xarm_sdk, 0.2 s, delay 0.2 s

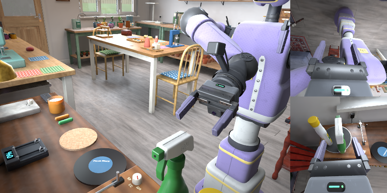R 496 87 320, 91 7 -41, 8 -100 0, 68. L 209 141 427, 0 0 -100, 0 -100 0, 68. Camera 796 277 518, -60 -69 -41, -76 65 3
right.set_servo_cartesian([496.3, 86.7, 320.4, -179.9, -66.0, 4.4])
right.set_gripper_position(850)
left.set_servo_cartesian([209.4, 141.3, 427.2, -180.0, 0.1, 0.0])
left.set_gripper_position(850)

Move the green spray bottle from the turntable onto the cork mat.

right.set_servo_cartesian([494.7, 85.7, 321.6, -179.9, -66.0, 4.3])
left.set_servo_cartesian([207.7, 140.2, 428.5, -179.9, 0.0, 0.0])
